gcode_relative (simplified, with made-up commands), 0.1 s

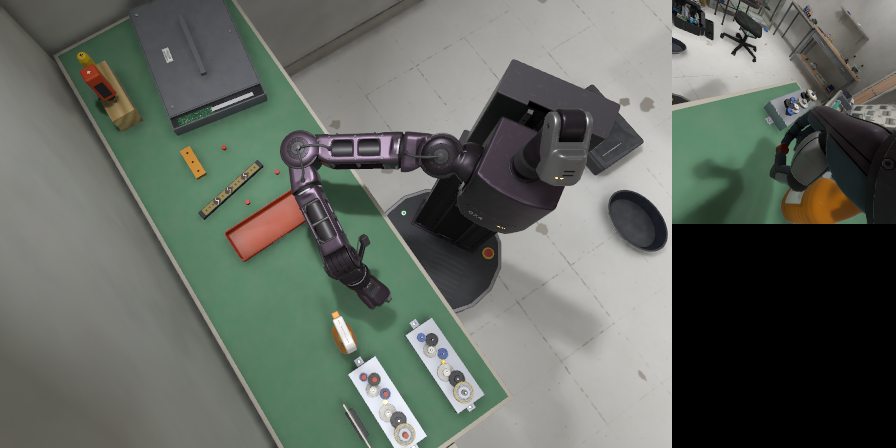R 370 -159 968, 0 0 -100, 18 98 0, 3, tips 15 27 90, 16 49 92, 6 37 55, -9 35 50, -18 34 45. Base. Camera 545 -176 2234, -22 -12 -97, -45 89 0

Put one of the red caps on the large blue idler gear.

G91 G1 X3.9 Y15.0 Z0.8 A0.2 B-0.2 C3.7 S0.2
